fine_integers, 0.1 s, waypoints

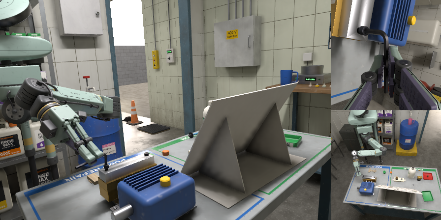R 811 -88 147, 78 11 -61, 61 6 79, 5. Base. Camera 1293 -399 361, -60 77 -20, 79 60 -6
81111,-8807,14656,15954,17923,8951,513,0,0,0

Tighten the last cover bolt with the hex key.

81175,-8799,14407,16015,17923,8917,0,-5,-15,1
